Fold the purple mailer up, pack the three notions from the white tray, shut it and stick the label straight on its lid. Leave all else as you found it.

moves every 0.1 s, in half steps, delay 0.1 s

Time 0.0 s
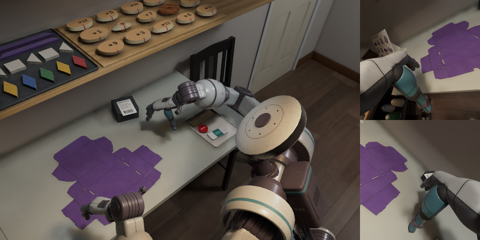C544 R503789543500600500411500545119t521486652i530630654m506630655e607789593 L455791407501600500590499456119t521513652i530370654m506370654e508799305

hold
R500496500 L500496500
R500488500e505478503 L500488500e503478493
R500476500e509458504 L500476500e504460487
R502462500e511446504 L502464498e506448487
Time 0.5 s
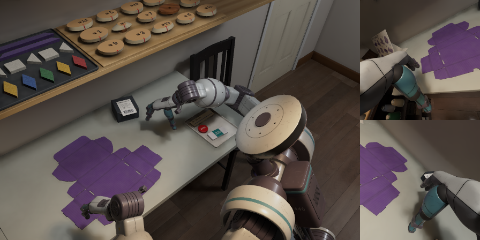C544 R503788543500600500411500545119t521486652i530630654m506630655e607787593 L455789407501600499590499456119t521513652i530370654m506370654e508797305

R502458500e511444502 L502458500e504446491
R500448500500500502500e509438502 L500448500e502440491
R500442500e504436501 L498442500e499438494
R500444500e502440502 L500444500500500502500e499442496
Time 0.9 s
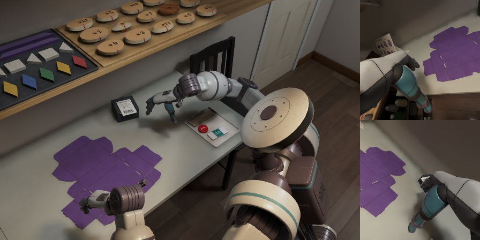C544 R503777542499600500411499545119t521486652i530630654m506630655e609775594 L455779407501600500590499456119t521513652i530370654m506370654e508785303

R500452500e504446501 L500452500e501450496
R500460500e504454499 L500460502e504456497
R500458500e506452499 L500458500e504456497
R498456500e506450499 L500456500e502452498
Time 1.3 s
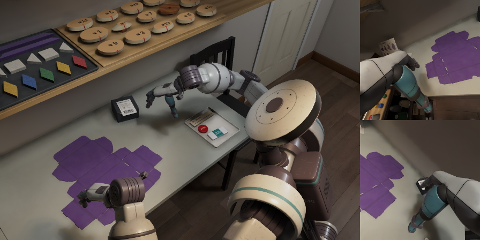C544 R503767542499600500411499545119t521486652i530630654m506630655e609763594 L455768407500600500590500456119t521513652i530370654m506370654e508774302

R500454500e504448499 L500454500e502452498
R500458500e506452499 L500456500e504454497
R500454500e506448499 L500454500e504452497
R500452500e506446499 L500454500e504450497
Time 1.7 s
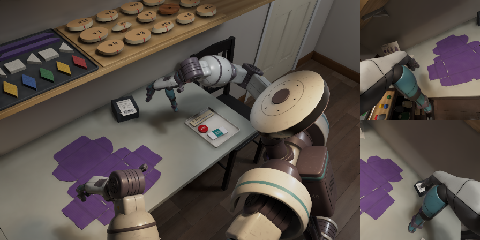C544 R503758542499600500411499545119t521486652i530630654m506630655e610752593 L455759407500600500590500456119t521513652i530370654m506370654e509764302

R500452500e508446499 L500454500e504450497
R500454500e508446499 L500454500e506450497
R500452500e508444499 L500450500e504448497
R500454500e510446498 L500452500e506450497
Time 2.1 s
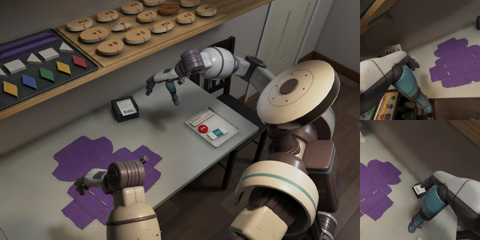C544 R503747543499600500411499545119t521486652i530630654m506630655e612741593 L455749407500600500590500456119t521513652i530370654m506370654e509753301

R500456500e509446496 L500454500e508450497
R500456500e511444496 L500458500e509450496
R500464500e515444495 L500464500e511450494
R500478500e517452495 L500476500e515456493
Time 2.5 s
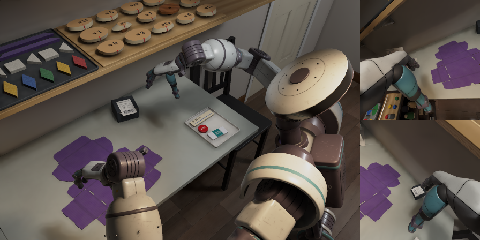C544 R503738543499600500411499545119t521486652i530630654m506630655e613729592 L455739407500600500590500456119t521513652i530370654m506370654e510742301

R500490500e513468496 L500488500500500498500e511470494
R500502500500500498500 L500500500
L498504500
hold
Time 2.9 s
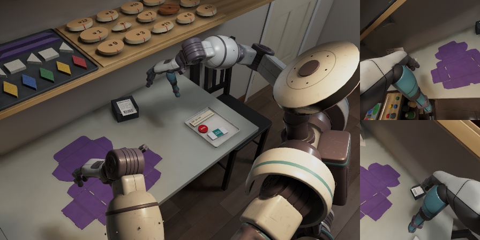C544 R503737543501600500411500545119t521486652i530630654m506630655e616722591 L456738407501600499590499456119t521513652i530370654m506370654e513736300

hold
hold
hold
Li499500500m500508500
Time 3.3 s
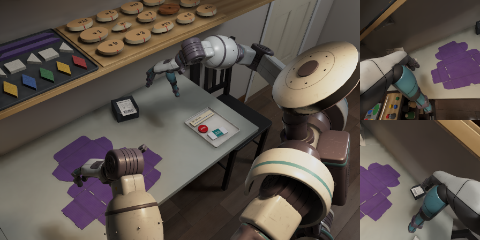C544 R503736543500600500411500545119t521486652i530630654m506630655e616722591 L455738407501600500590499456119t521513652i530370654m506370654e512736300

Li496500500m500532494
Li493500499m501562471
Li493500499m502563446
Lm502539452
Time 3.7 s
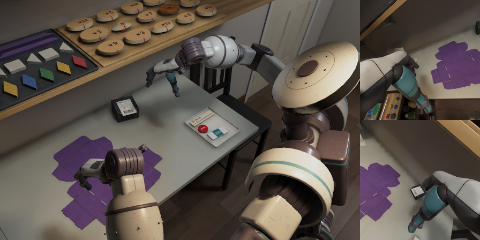C544 R503736543500600500411500545119t521486652i530630654m506630655e616722591 L455738407501600500590499456098t521514652i525371653m506421637e512736300

hold
Lm501503491
Lm501501493
hold
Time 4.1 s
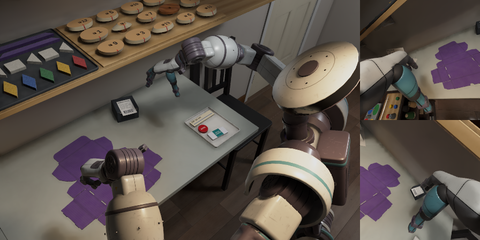C544 R503736543500600500411500545119t521486652i530630654m506630655e616722591 L455737407501600500590499456086t521514652i522371653m508446597e512736300

Lm500500497
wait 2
Ri499500500m500497500
Ri497500500m500476497
Ri494500500m501442479
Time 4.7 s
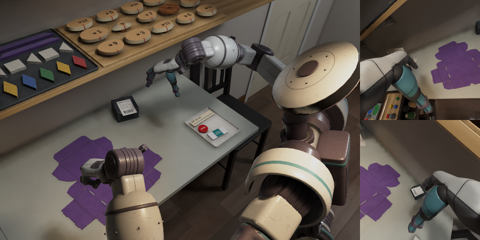C544 R503736543500600500411500545119t521486652i530630654m506630654e616722591 L455737407501600500590499456086t521514652i522371653m508446593e512736300

Ri493500499m502432450
Rm502453445
Rm502482462
R500500500
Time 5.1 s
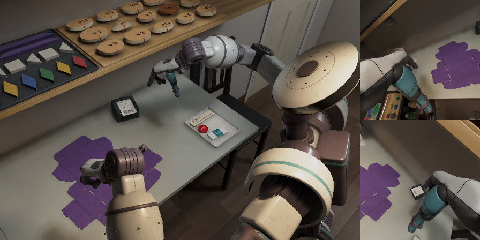C544 R503736543500600500411500545085t521486652i523626654m507557609e616722591 L455737407501600500590499456086t521514652i522371653m508446593e512736300

Rm500500495
Rm500500498
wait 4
R499502496498500500500
R496506489492500501500
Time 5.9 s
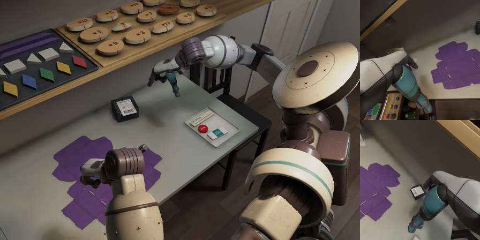C544 R503736543500600500411500545083t521486652i522625654m508554593e616722591 L455737407501600500590499456086t521514652i522371653m508446593e512736300

R492514479488500500500
R490520469482502499500e495510497
R488524457476502500500e497512496
R486526448468504502500e497516494
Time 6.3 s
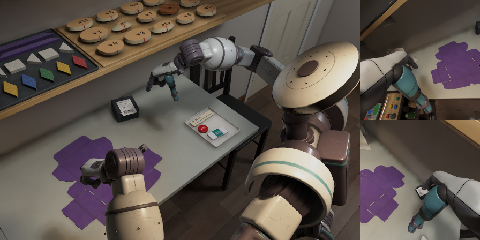C544 R501739537500599489411505546083t521486652i522625654m508554593e615724591 L455737407501600500590499456086t521514652i522371653m508446593e512736300

R485530438462504501500e495524493
R483530430455506498500e492528491
R484530422449508497500e492532489
R482526414442512494500e494534489
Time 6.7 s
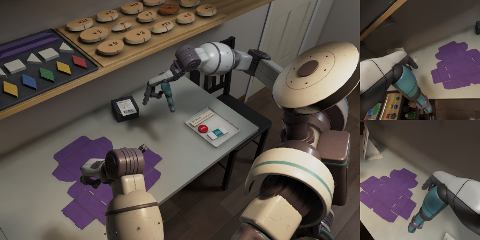C544 R498745522500592461413519546083t521486652i522625654m508554593e613728589 L455737407501600500590499456086t521514652i522371653m508446593e512736300

R483524408437516491500e494538487
R483514406431518488500e493540483
R482510404426522483500e495546483
R481502408418526476500e496550480
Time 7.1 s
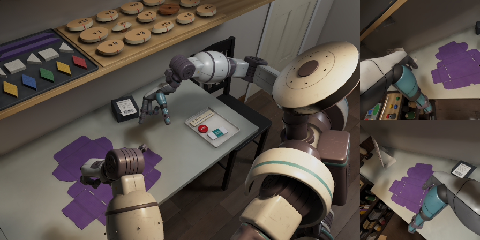C544 R494748501499565424421546540083t521486652i522625654m508554593e611736586 L455737407501600500590499456086t521514652i522371653m508446593e512736300

R478494413413528471500e498554478
R473486421410530466500e500556476
R469480432407534460500e501558471
R464476446402534453500e502560469
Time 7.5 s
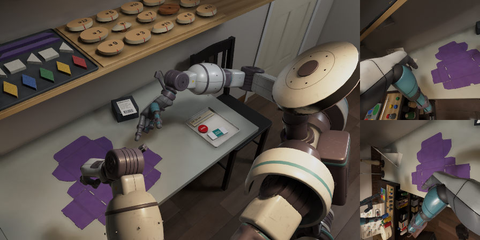C544 R488744482488510401442580515083t521486652i522625654m508554593e610747582 L455737407501600500590499456086t521514652i522371653m508446593e512736300

R459476463399534445500e502560469
R453480478397534439500e504560467
R450486493397532436500e506558466
R450490505396530434500e506554464
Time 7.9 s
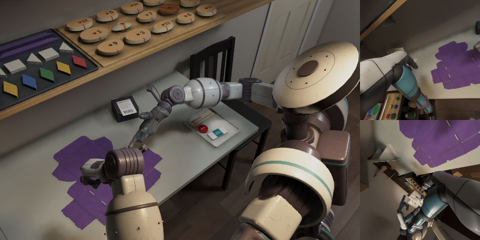C544 R478737476457454422475589461083t521486652i522625654m508554593e610759575 L455737407501600500590499456086t521514652i522371653m508446593e513736300

R450504515396528430500e506554464
R449516522395528428500e504550467
R450528525395526428500e502542469
R454534527400524431500
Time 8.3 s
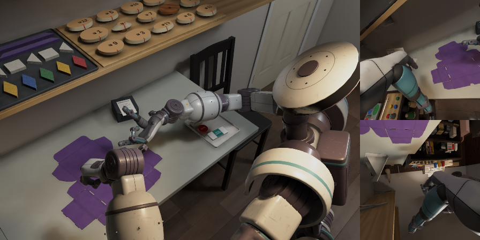C544 R465738481418447477498544410083t521486652i522625654m508554593e611769568 L455737407501600500590499456086t521514652i522371653m508446593e512736300

R460540526407522434500
R467544522411522437500
R473544519416522440500
R480542514421522443500e482502491
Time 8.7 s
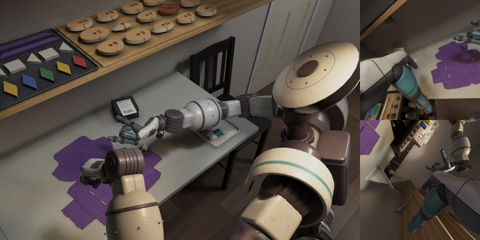C544 R456748489402489515488480403083t521486652i522625654m508554593e609774563 L455737407501600500590499456086t521514652i522371653m508446593e513736300

R487540508425524447500e477494498
R493540507430524450500e475490498
R500546502434524451500e477492498
R508544497438524452500e475490498
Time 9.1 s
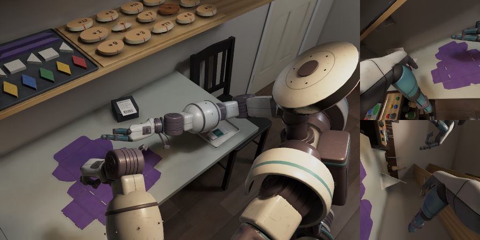C544 R454760491410538524458443429083t521486652i522625654m508554593e605774562 L455737407501600499590499456086t521514652i522371653m508446593e512736300

R517548491443526454500e475490498
R521546490445528455500e477490498
R526544487449528456500e477490498
R532544486454528460500e477490498
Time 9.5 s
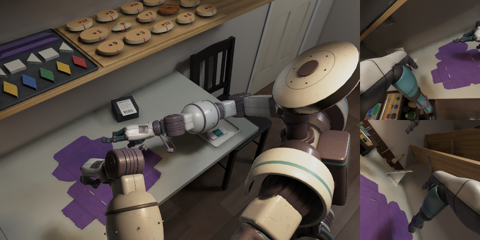C544 R458771489433573515428440466083t521486652i522625654m508554593e600772562 L455737407501600500590499456086t521514652i522371653m508446593e512736300

R534542486460528461500e480490500
R536536485465526462500e479488498
R540534485469526465500e479490498
R540532487472526467500e482492499
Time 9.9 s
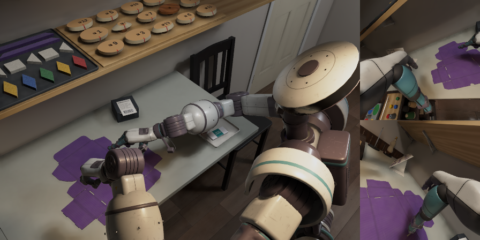C544 R467781485458591501409458498083t521486652i522625654m508554593e597771561 L455737407501600500590499456086t521514652i522371653m508446593e513736300

R539528489476526470500e482492499
R537522489481524473500e482490499
R537522489485522474500e486492499
R533516492487518476500e486492499
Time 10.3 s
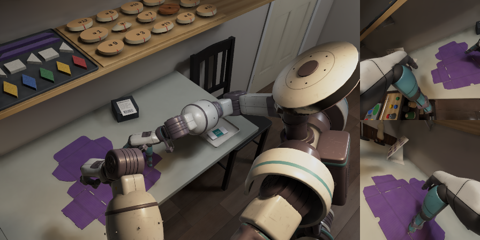C544 R476787482476597491405479521083t521486652i522625654m508554593e594769561 L455737407501600500590499456086t521514652i522371653m508446593e512736300

R530512495490516479500e487492498
R528512495493514483500e490494500
R522508496494512487500e490494500
R518508497496510489500e492496499
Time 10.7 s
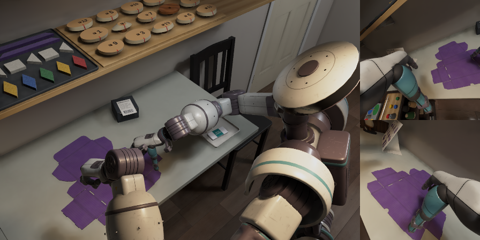C544 R483790481488598486406493533083t521486652i522625654m508554593e591768561 L455737407501600500590499456086t521514652i522371653m508446593e513736300

R514506497496508491500e493498497
R508502499e496498499
R504502499500502498500
hold
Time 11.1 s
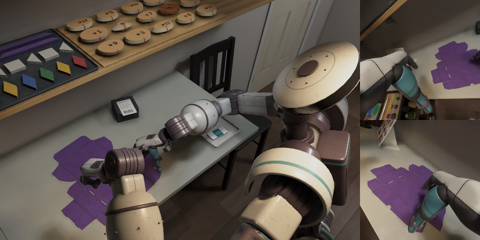C544 R486791480492598484408499538083t521486652i522625654m508554593e590768561 L455737407501600500590499456086t521514652i522371653m508446593e512736300

hold
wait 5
B501502498
B502506494
B505512489
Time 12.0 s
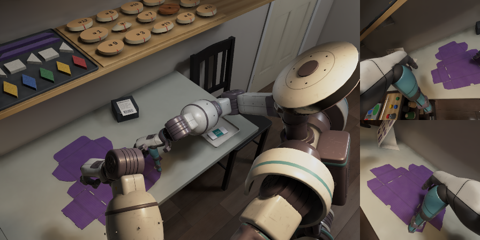C544 R486791480492598484408499538083t521486652i522625654m508554593e590768560 L455737408501600500590499455086t521514652i522371653m508446593e512736300

B507518484
B510524480
B511528476
B513532473
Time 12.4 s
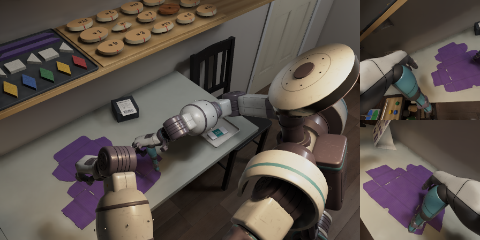C544 R483791481492598484409499542083t521486652i522625654m508554593e591768557 L449737410501600499588499452086t521514652i522371653m508446593e501736300

B514534470
B515536468
B515536467
B515536468
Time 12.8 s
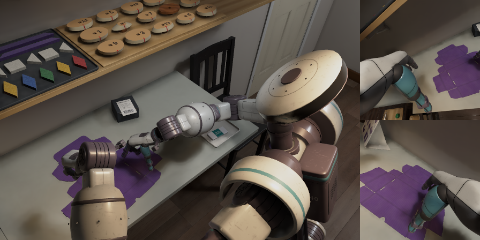C544 R477791484490598485413499550083t521486652i522625654m508554593e591768550 L437737416501600499583499444086t521514652i522371653m508446593e480736302

B514535469
B514533471
B512529474
B510525478
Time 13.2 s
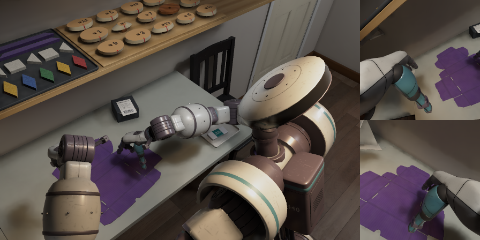C544 R471791487489598486418499558083t521486652i522625654m508554593e590768542 L424737423501600499578499437086t521514652i522371653m508446593e457736306

B508521481
B507516486
B504510491
hold
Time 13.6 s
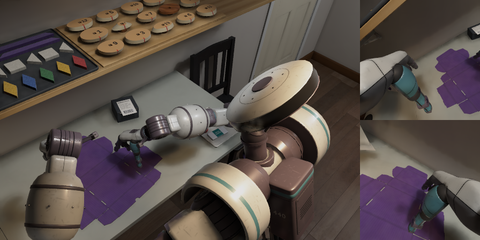C544 R467791489489598487422499562083t521486652i522625654m508554593e590768538 L417737428501600499574499433086t521514652i522371653m508446593e443736309

hold
hold
hold
hold
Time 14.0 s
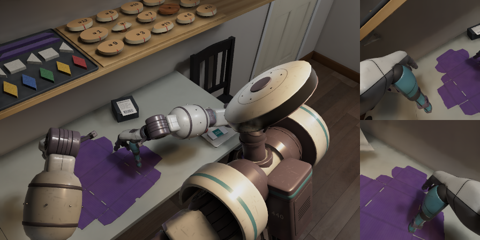C544 R467791490488598487422499563083t521486652i522625654m508554593e590768537 L417737429501600499573499432086t521514652i522371653m508446593e441736310

hold
hold
hold
hold
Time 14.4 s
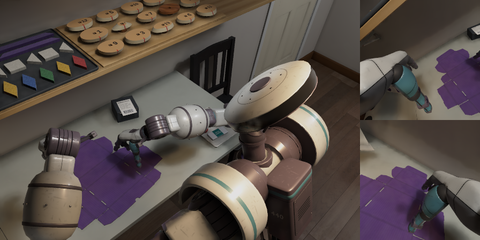C544 R467791490488598487422499563083t521486652i522625654m508554593e590768537 L417737428501600499573499432086t521514652i522371653m508446593e441736309

hold
hold
hold
hold
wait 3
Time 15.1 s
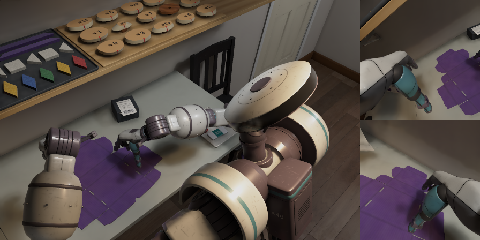C544 R467791490488598487422499563083t521486652i522625654m508554593e590768537 L417737428501600499573499432086t521514652i522371653m508446593e441736309

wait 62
R491504505498500501500t500502501i500501500 L503508505500496500500t500497501i500503501
R481508512t500503501i499496501 L505520511500492500500t500498501i500505502
R469512518496500504500t500514503i500485503m500500497 L506538517500486500500t500496501
R458516523494500505500t500502500i500497500m500500501 L507554523500482500500t500496501i500505501
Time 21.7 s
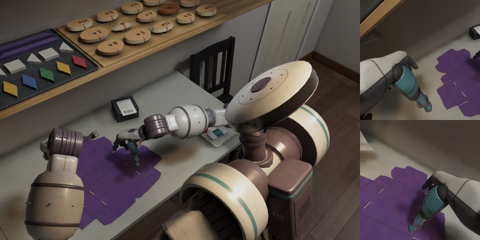C544 R464792491488598486422499563080t522488653i521623655m508554593e589768537 L417740430501600499576499435082t522512653i522374654m508446593e441737311

R448522531492500506500t500502500i500501499m500500501 L508566529500478500500t500494501i500505501
R440524537491500509500t500501499i500504498e488502495 L508572534501474502500t500492502i500507502m500500498
R438526538491500509500t500505500i500499500 L509574536501474502500t500499500i500501500m500500499
R438526536491500509500t500505500i500496500 L511576535500474500500t500498499i500503499m500500501
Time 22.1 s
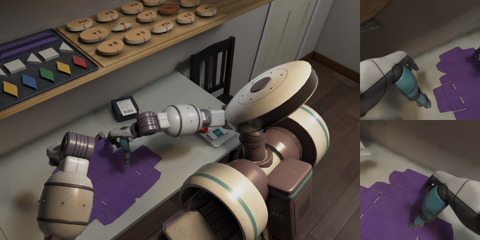C544 R453796498483597480422500563071t522495653i522620655m508554593e587769536 L419754436501600500586499449071t522504654i522380656m508446592e442746317

R437526534491500509500t500505500i500495500 L510576533500472500500i500500499m500500501
R436526537491502509500t500505501i500495501m500500499 L508576534501472502500t500496499i500501498
R436524537491502509500t500517501i501484501m500500496e474502488 L508576534501474502500t500495500i500502499
R436526537491500509500t500501500i500498500m500500499e472500489 L506576535498474501500t500494500i500505500
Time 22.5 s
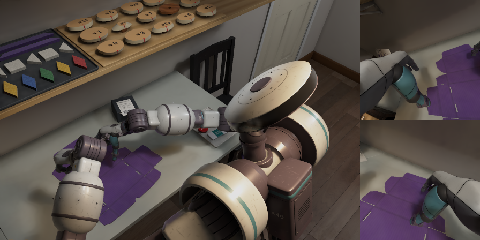C544 R439802505479594473422500563062t522502654i522614655m508554593e582770533 L421770443500600500595500467068t522502653i522383655m508446593e444757326

R436526537491500509500t499500499i499501499m500500501e470502488 L499572538498472501500t500494500i500506500
R439528535491500509500t499498499i499502499e470504484 L492570542501470502500t500494500i500506500
R446528531491502509500e472506485 L481566543501464502500t499494500i499505500
R456530524493502508500t500504500i500497500 L472558543502460499500t499495500i499506500
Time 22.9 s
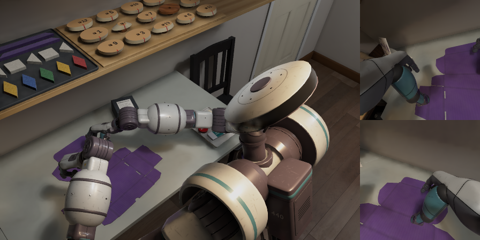C544 R426807512474591467422500563055t521506653i521609655m508554592e575770531 L420786451500600500599500488057t522495653i522390655m508446593e447768338

R474540515t501508500i501493500m500500499 L464550545501456497500t500495500i500505500
R488540506t501517500i501484500m500500496 L457540544501454497500t500495499i500505498
R497534504t500499500i500500499m500500501 L451536545503454496500t500495496i500505494e500508585
R500528500t499495500i499506500m500500502 L445532546503454496500t500495494i501505492e467464568
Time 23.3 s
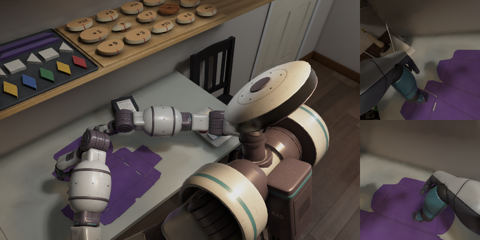C544 R421815515472589465422500563038t522518654i522598655m508554590e572772527 L413796460503600501598497521047t521488653i521397653m508446593e451777355

R500520500 L438526547503454496500t500496493i501504492e441426561
R501528497t499494499 L435526544501452497500t501497493i502504492e442420563
Rt498493500 L435528544502452495500t502495490i502504492e460436572
R502528495t497493500 L436528546502452495500t502495490i502504492e478454581
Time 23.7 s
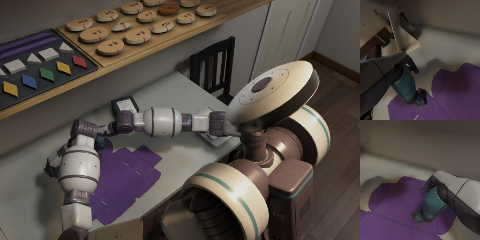C544 R421816516471589465423500563047t523513653i521606655m508554593e571773527 L400802470504600503585495553037t522482644i523404642m508446593e442765370

Rt497492500 L438528542503454496500t501495495i500501500e491472581
Rt496491500 L449532537503460496500t500492499i500507498m500500498e504488574
L466542526502476499500t500499497i500501498m500500499e510502551
Rt495490499 L482552518t500497500i501504498m500500499
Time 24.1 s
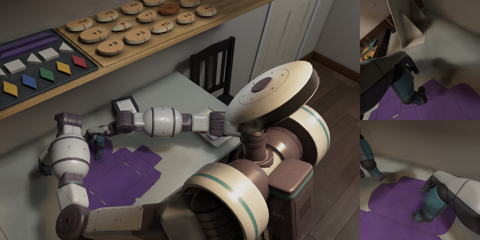C544 R421816516471589465423500563047t524513653i522606655m508554593e572773527 L389809478506600506564491577027t524474637i524410638m508446592e439759387

Rt495489499i500501499 L494558510t501493499i501507498m500500496
Rt494489499 L498554505t500502499i500498500m500500501
Rt494488499 L500542504i499495499
Rt493488499 L500530504
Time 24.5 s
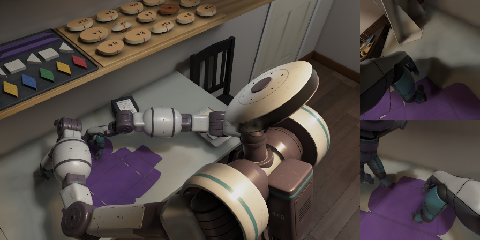C544 R420817516471589464423500563047t524512653i522606654m508554593e571773527 L388820480506600506563492577024t524472635i525411636m509446591e442762391

Rt493487499 L499522503
Rt492488500 L498522501
Ri499501501
Rt492488499 L498512501
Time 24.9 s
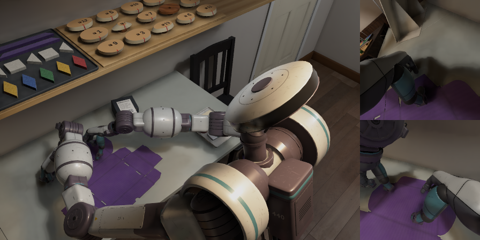C544 R420816516471589464423500563050t523510653i522607654m508554593e571773527 L388824480505600506563492577029t524476634i525408634m508446593e444764392

Rt492489499
Rt494491499i500499500 L498510501501500497500i499499503
Rt498504500i501493500m500500498 L499510503
R502530495t500514500i502485500m500499496 L505508506i499498503
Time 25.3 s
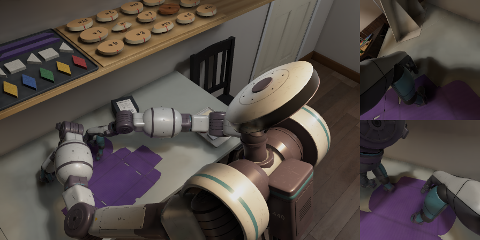C544 R420816515471589464423500563053t522507654i521607655m508554593e571773527 L388824480505600507563492577029t524476634i525408634m508446593e444764391

R500532496t500522499i502477499 L513506512
Rt499519499i501483499m500500496 L514508515
R499532498t499513499i500494499m500500496 L511508517
Rt497505499i499504500m500500496 L509510518e501496511
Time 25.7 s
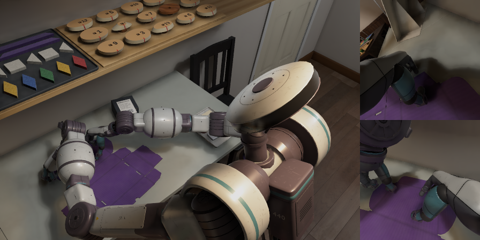C544 R421817515471589464422500563036t525516654i523591654m508554588e571773527 L391823481505600507563492577030t524476634i524406636m508446593e444764392

Rt497501500i499508501m500500496 L509510518
Rt496499500i498509501m500500496 L506506513i500500501
Rt496498500i498511501 L504504507
Rt496497500m500501499 L501500506i500504500
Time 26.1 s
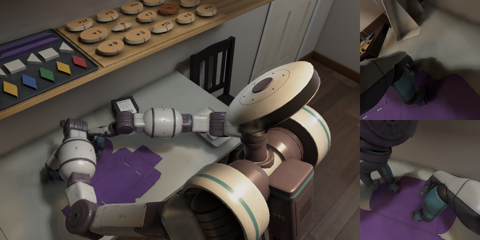C544 R421817515471589464422500563036t525516653i523592654m508554583e572773526 L392823483505600507563492577032t524476634i524403637m508446593e445763394

Rt497496500i499512500m500501502 L501496506i500505499
R499530498502500499500i499513500m500500504 L502490508i500506499
R499530498t497496500m500500504 L505488509i501507498
Rm500500504 L505484511506500495500i501508498
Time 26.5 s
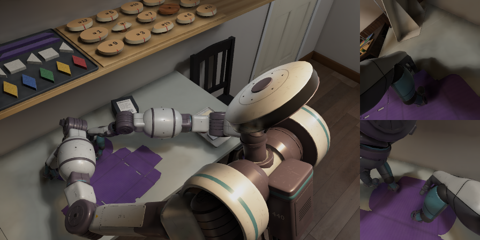C544 R421817515471589464422500563041t525515653i523598654m508554585e572773527 L392821484505600507563491577032t524476634i524402638m508446593e444763394

Rm500500503 L505480511511500490500i501509497
Rm500500503 L505478511515500486500i501511497
L509478513517502485500i501511497
Ri499507501m500500502 L511480517515502486500i501512497
